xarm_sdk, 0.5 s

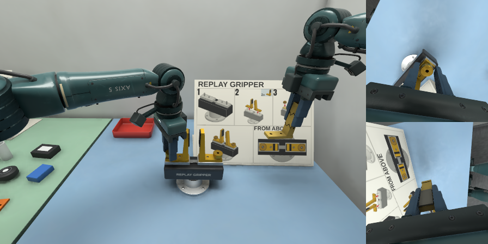R 519 -278 1006, 1 1 -100, -100 -5 -1, 23. L 512 43 902, 0 2 -100, 89 46 1, 33. Base. Head 1 29. Camera 120 1 1218, 87 1 -49, 1 -100 0
right.set_servo_cartesian([519.5, -278.0, 1006.2, -179.6, 0.7, -87.3])
right.set_gripper_position(180)
left.set_servo_cartesian([512.3, 42.6, 902.5, 179.3, -0.7, 117.2])
left.set_gripper_position(257)
base.move(0.0, 0.0, 0.0)
head.move(0.6, 29.1)

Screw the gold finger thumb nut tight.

right.set_servo_cartesian([519.5, -278.1, 1006.2, -179.6, 0.7, -87.4])
right.set_gripper_position(79)
left.set_servo_cartesian([513.0, 43.1, 902.4, 179.3, 0.3, 182.6])
base.move(-0.2, 0.1, 0.0)
